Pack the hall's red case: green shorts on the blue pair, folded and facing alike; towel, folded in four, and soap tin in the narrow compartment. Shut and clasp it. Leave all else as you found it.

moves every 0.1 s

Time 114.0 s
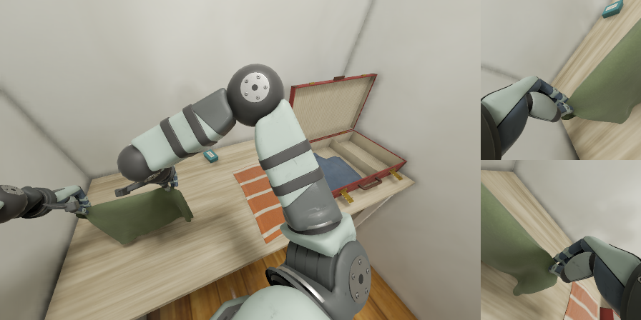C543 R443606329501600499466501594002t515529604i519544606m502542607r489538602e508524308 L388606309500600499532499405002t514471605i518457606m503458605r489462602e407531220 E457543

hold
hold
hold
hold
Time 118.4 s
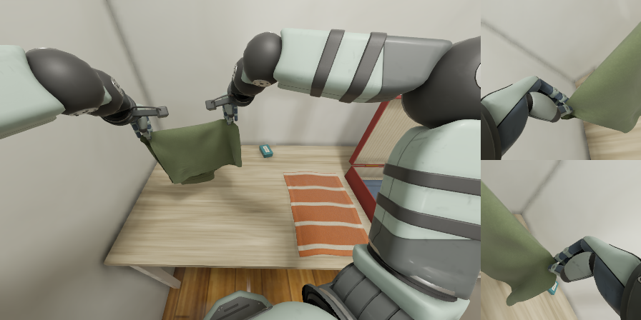C545 R502564358495599514473486595001t516530604i519545606m502542607r489538602e565514284 L447564343497599513526514404002t513471604i518457606m503457605r489462602e430510247 E484545

E580505
hold
hold
hold
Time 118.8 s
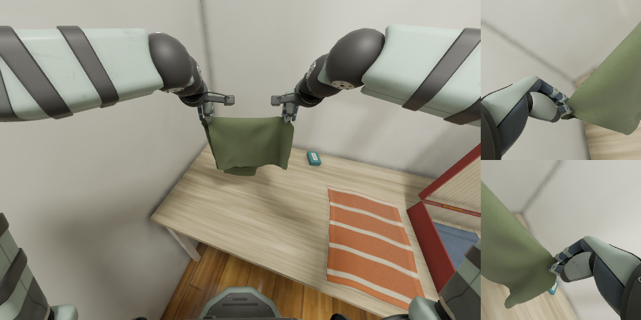C546 R538564353499599514500486599001t516530604i519545606m502542607r489538602e579514265 L480564353500599514499514401002t513471604i518457606m503457605r489462602e439510266 E500546

hold
hold
hold
hold
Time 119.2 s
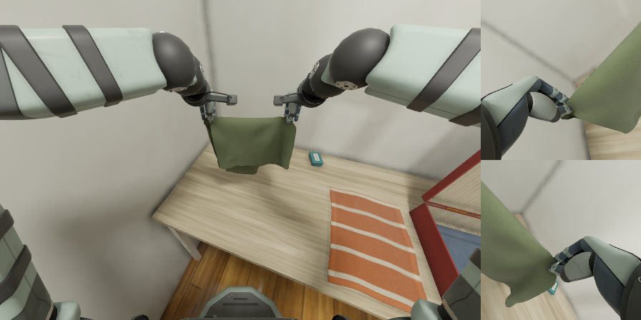C546 R539564353499599514501486599001t516530604i519545606m502542607r489538602e579514265 L481564353500599514499514401002t513471604i518457606m503457605r489462602e439510266 E500546

hold
B500499500
B499495498
B497488496
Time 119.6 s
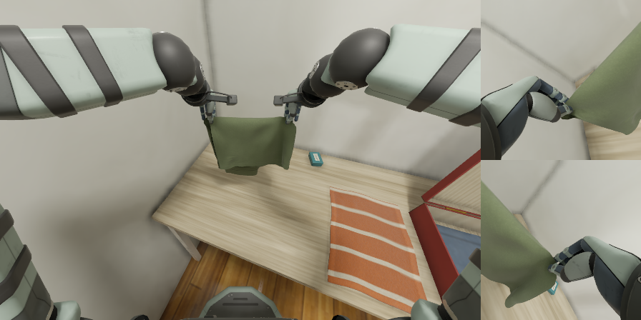C546 R539564353500599514501486599001t516530604i519545606m502542607r489538602e580514265 L481564353500599514499514401002t513471604i518457606m503457605r489462602e440510266 E500546

B495481494
B494475493
B492469491
B491463489
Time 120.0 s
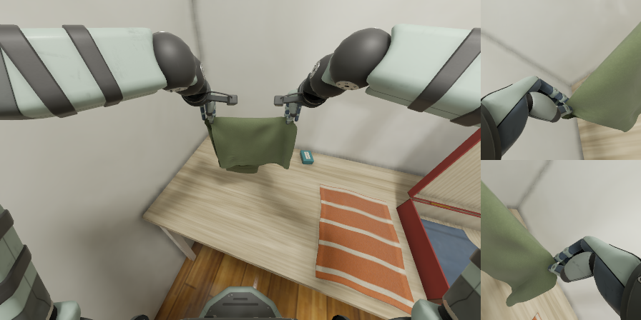C546 R539564353500599514501486599001t516530604i519545606m502542607r489538602e582514264 L482564353500599514498514401002t513471604i518457606m503457605r489462602e442510266 E500546

B489458487
B488453485
B487449484
B486444483
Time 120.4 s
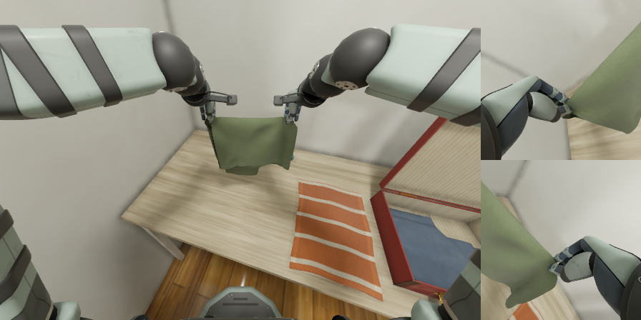C546 R539564353500599514501486599001t516530604i519545606m502542607r489538602e580514264 L481564353501599514499514401002t513471604i518457606m503457605r489462602e440510266 E500546

B484440481
B483437480
B483435479
B482432479
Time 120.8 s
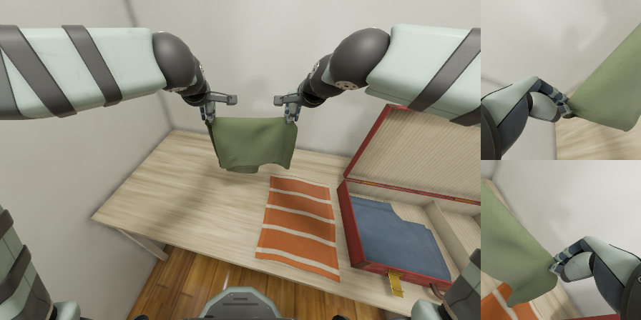C546 R539564353499599514501486599001t516530604i519545606m502542607r489538602e579514264 L481564353500599514499514401002t513471604i518457606m503457605r489462602e439510266 E500546

Ri495472484 B482430479
B481429478
B481429478
B481429478
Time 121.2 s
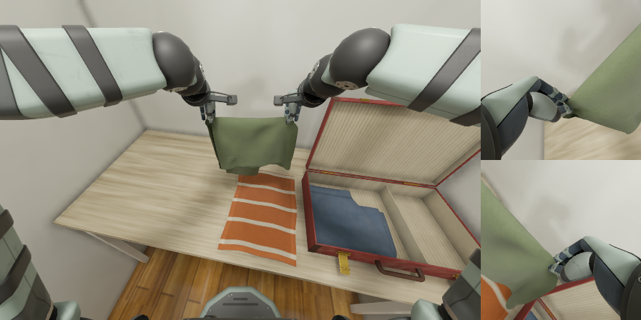C546 R539564353499599514501486599001t516530604i519545606m502542607r489538602e579514264 L481564353500599513499513401002t513471604i518457606m503457605r489462602e439510266 E500546

B482430478
B482431478
B482433479
B483435480
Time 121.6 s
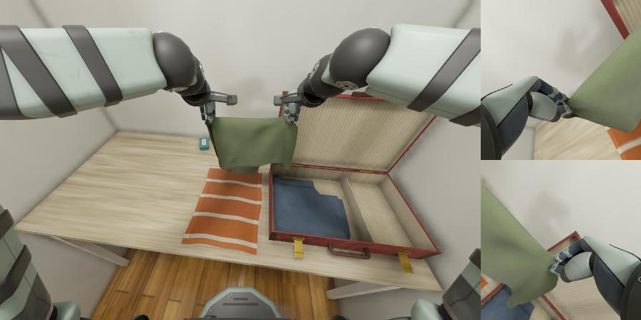C546 R539564353499599514501486599001t516530604i519544606m502542607r489538602e579514264 L481564353500599514499514401002t513471604i518456606m503457605r489462602e439510266 E500546

B484438481
B485441482
B486445483
B487450484
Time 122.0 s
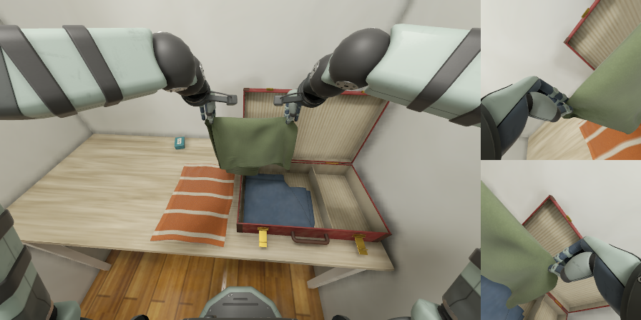C546 R538564353499599514501486599001t515530604i519544606m502542607r489538602e579514265 L481564353500599514499514401002t513471604i518456606m503457605r489462602e438510266 E500546

B488455486
B490460488
B491465489
B493471491
